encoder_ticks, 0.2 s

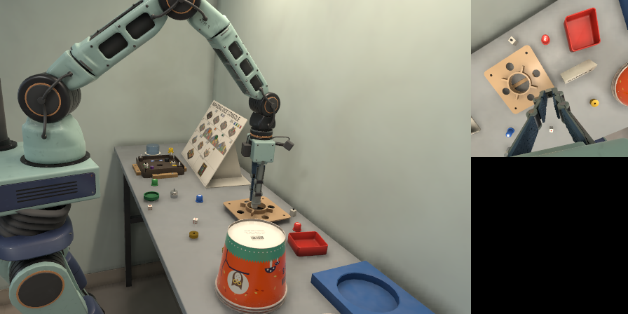R joints 28 44 15 96 -15 41 19, 532 -158 105, 0 0 -100, -42 -91 0, 15. Torso joints 417. Base. Camera -127 -904 543, 58 75 -31, 81 -59 7
2368,2554,2213,3142,1873,2517,2261,15,417,0,0,2048

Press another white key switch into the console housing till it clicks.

2338,2533,2254,3191,1828,2501,2248,9,418,0,0,2048
